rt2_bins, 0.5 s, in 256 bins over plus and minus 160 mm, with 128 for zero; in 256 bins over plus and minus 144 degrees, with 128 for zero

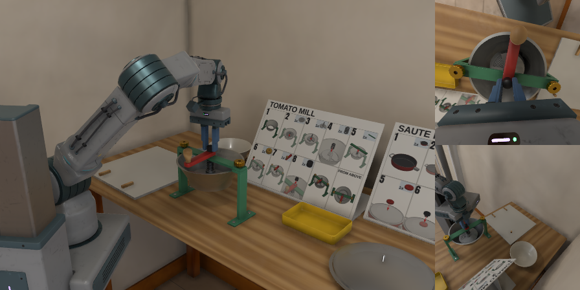R 317 -341 198, 0 0 -100, 35 94 0, 21. Camera -849 -505 656, 93 11 -36, 12 -99 0

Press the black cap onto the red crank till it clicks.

0 127 129 135 128 128 128 152
